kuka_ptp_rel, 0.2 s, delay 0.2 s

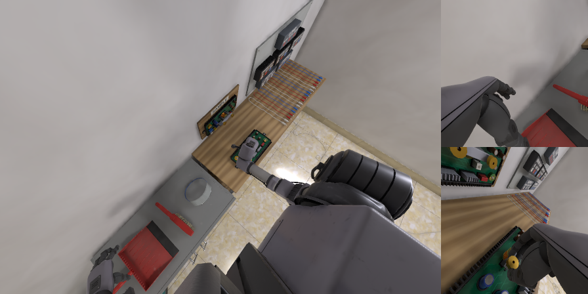R joints -16 7 83 -33 -64 94, 300 -418 898, 1 1 -100, 22 -98 -1, 17, tips 10 29 124, 22 62 125, 5 59 125, -12 42 56, -28 40 51. L joints -35 46 131 16 -51 25, 345 373 1115, 6 7 -100, -98 17 -5, 96, tips 15 12 123, 26 -105 124, 5 -106 125, -16 -106 122, -40 -102 103. Torso joints 718. Base. Camera 197 -42 1805, 24 -27 -93, -75 -66 0

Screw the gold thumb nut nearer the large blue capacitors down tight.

R: PTP_REL {A1 7.33, A2 1.25, A3 -6.45, A4 9.77, A5 -12.72, A6 18.95}
R: GRIP(2.0)
L: PTP_REL {A1 -0.02, A2 0.07, A3 0.00, A4 -0.01, A5 0.03, A6 0.06}
